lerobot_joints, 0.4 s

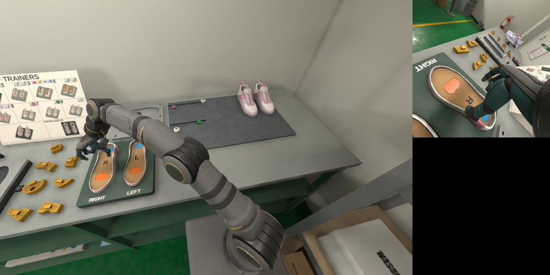R joints -40 49 9 44 22 64 -51, 421 473 918, -4 -2 -100, -1 100 -2, 44, tips 13 0 101, 12 78 102, 5 36 62. Torso joints 420. Base. Head -12 48. Camera 17 143 1390, 65 -14 -74, -21 -98 0
{"j1.pos": -40.2, "j2.pos": 49.1, "j3.pos": 9.0, "j4.pos": 43.7, "j5.pos": 22.0, "j6.pos": 64.1, "j7.pos": -50.6, "grip.pos": 55, "thumb_x.pos": 12.7, "thumb_y.pos": 0.3, "thumb_z.pos": 101.3, "index_x.pos": 12.4, "index_y.pos": 78.1, "index_z.pos": 102.1, "middle_x.pos": 5.1, "middle_y.pos": 36.5, "middle_z.pos": 62.4, "t1.pos": 419.7, "forward.pos": 0.0, "left.pos": 0.0, "turn_left.pos": 0.0, "pan.pos": -12.0, "tilt.pos": 48.1}

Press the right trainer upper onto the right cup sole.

{"j1.pos": -40.5, "j2.pos": 47.8, "j3.pos": 8.8, "j4.pos": 40.6, "j5.pos": 21.4, "j6.pos": 68.2, "j7.pos": -48.4, "grip.pos": 55, "thumb_x.pos": 12.9, "thumb_y.pos": 0.1, "thumb_z.pos": 101.5, "index_x.pos": 12.4, "index_y.pos": 78.0, "index_z.pos": 102.2, "middle_x.pos": 5.2, "middle_y.pos": 36.5, "middle_z.pos": 62.5, "t1.pos": 419.7, "forward.pos": 0.0, "left.pos": 0.0, "turn_left.pos": 0.0, "pan.pos": -12.0, "tilt.pos": 48.1}
